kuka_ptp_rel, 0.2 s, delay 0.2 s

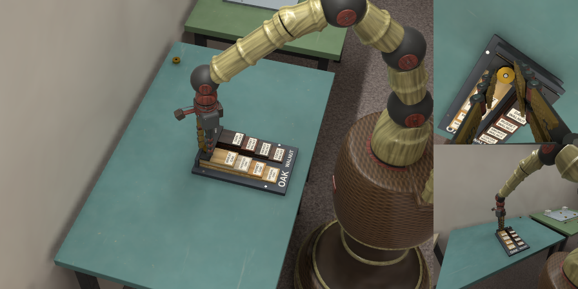R joints -1 17 24 90 0 49 162, 621 12 88, 0 0 -100, 33 -94 0, 28. Torso joints 158. Base. Camera 579 1215 1487, 1 -65 -76, -100 0 -1

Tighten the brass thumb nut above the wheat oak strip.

GRIP(43.0)
